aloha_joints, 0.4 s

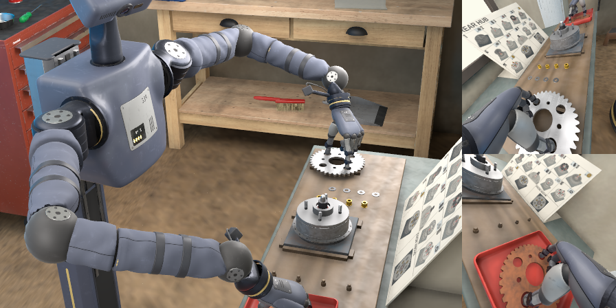R joints 87 58 -105 93 94 -35 -1, 580 -254 893, -5 8 -100, 83 56 0, 56, tips 15 -2 125, 15 95 126, 6 44 66, -10 41 58, -22 41 53. L joints 56 81 -69 90 118 -53 -40, 483 415 901, -13 -16 -98, -78 62 0, 56, tips 15 1 124, 15 -95 126, 6 -44 75, -10 -40 66, -21 -39 59. Torso joints 693. Base. Camera 939 -1207 1826, -38 79 -48, 91 42 -4
[0.980, 1.407, -1.208, 1.564, 2.062, -0.926, -0.705, 0.58, 0.015, 0.001, 0.124, 0.015, -0.095, 0.126, 0.006, -0.044, 0.075, -0.010, -0.040, 0.066, -0.021, -0.039, 0.059, 1.526, 1.017, -1.839, 1.627, 1.637, -0.619, -0.009, 0.58, 0.015, -0.002, 0.125, 0.015, 0.095, 0.126, 0.006, 0.044, 0.066, -0.010, 0.041, 0.058, -0.022, 0.041, 0.053, 0.693, 0.000, 0.000, 0.000]

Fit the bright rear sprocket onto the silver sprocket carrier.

[0.962, 1.444, -1.218, 1.623, 2.019, -0.830, -0.584, 0.57, 0.015, 0.001, 0.124, 0.014, -0.095, 0.126, 0.006, -0.043, 0.074, -0.010, -0.040, 0.067, -0.021, -0.039, 0.059, 1.541, 1.024, -1.831, 1.636, 1.640, -0.638, -0.004, 0.59, 0.015, -0.001, 0.125, 0.015, 0.096, 0.126, 0.006, 0.044, 0.073, -0.010, 0.040, 0.063, -0.021, 0.038, 0.058, 0.693, 0.000, 0.000, 0.000]
